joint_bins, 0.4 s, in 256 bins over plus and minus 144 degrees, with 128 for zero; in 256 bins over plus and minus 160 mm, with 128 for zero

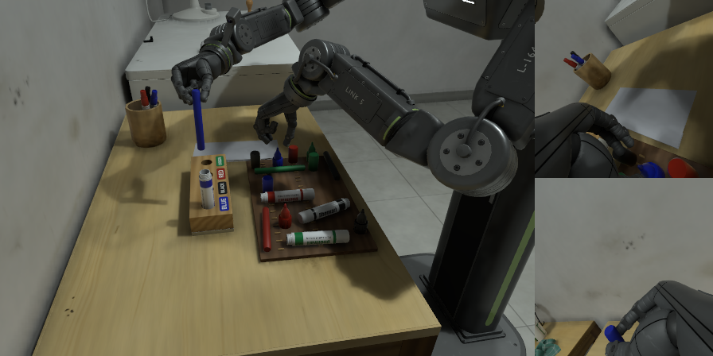R joints 51 29 -67 87 77 -16 56, 576 55 960, -10 94 -34, 99 11 0, 2, tips 14 29 105, 14 50 105, 6 38 53, -9 36 47, -18 35 42. L joints 28 19 -60 111 16 -75 31, 424 -39 822, 0 0 -100, -81 59 0, 28, tips 12 -19 104, 20 -60 106, 5 -60 105, -9 -34 55, -18 -33 50. Torso joints 736. Base. Camera 555 682 1195, -13 -83 -54, -99 16 -1

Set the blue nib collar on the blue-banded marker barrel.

128 128 128 128 128 128 128 0 128 128 128 128 128 128 128 128 128 128 128 128 128 128 128 126 128 127 124 126 133 128 89 128 128 128 128 128 128 128 128 128 128 128 128 128 128 128 128 128 128 128
